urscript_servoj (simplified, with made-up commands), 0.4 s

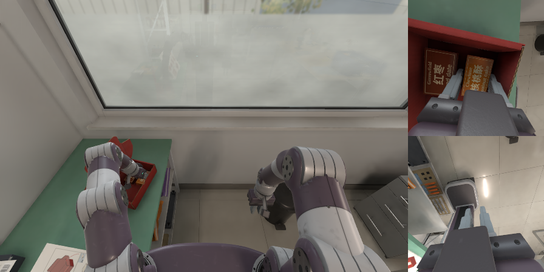R joints 9 -4 72 89 0 29 -9, 315 -227 137, -12 2 -99, 1 -100 -2, 20. L joints 25 70 10 71 32 22 -68, 541 366 25, 23 -11 -97, -25 -97 5, 59. Torso joints 791. Base. Camera 25 1 871, 72 0 -69, 1 -100 0
right: servoj([0.1488, -0.0650, 1.2632, 1.5606, -0.0021, 0.5046, -0.1558])
right: rq_move(200)
left: servoj([0.4399, 1.2208, 0.1730, 1.2418, 0.5536, 0.3924, -1.1907])
left: rq_move(95)
set_torso([0.791])
set_base([0.000, 0.000, 0.0000])

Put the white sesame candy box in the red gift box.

right: servoj([0.1492, -0.0670, 1.2637, 1.5626, -0.0019, 0.5036, -0.1563])
left: servoj([0.4562, 0.9812, 0.1986, 1.4365, 0.5193, 0.4105, -1.1722])
set_base([0.000, 0.000, 0.0002])
